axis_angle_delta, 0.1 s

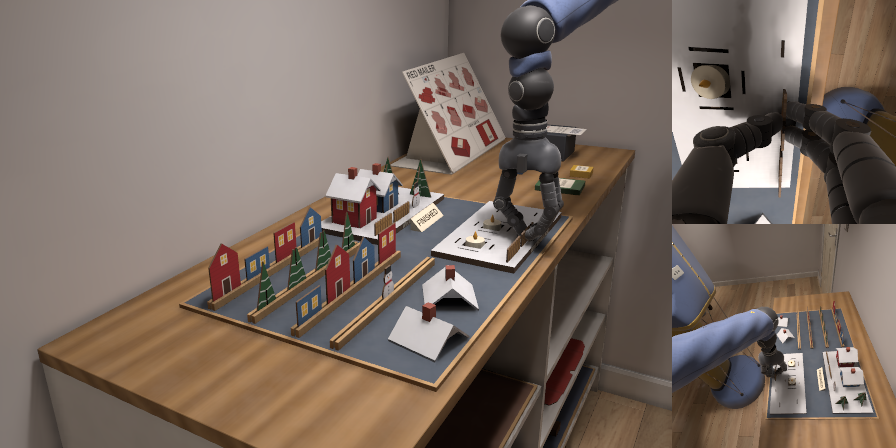R 569 -332 48, -5 -1 -100, -100 -4 5, 0, tips 0 -11 176, 15 9 178, -15 10 177. Base. Camera 197 791 513, 55 -75 -37, -81 -58 -4

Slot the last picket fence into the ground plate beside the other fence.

position: 0.0 0.1 0.5; gripper: 0.2; thumb: 0.0 -0.3 0.0; index: 0.0 0.2 0.0; middle: 0.0 0.2 0.0
base: 0.0 0.0 0.0
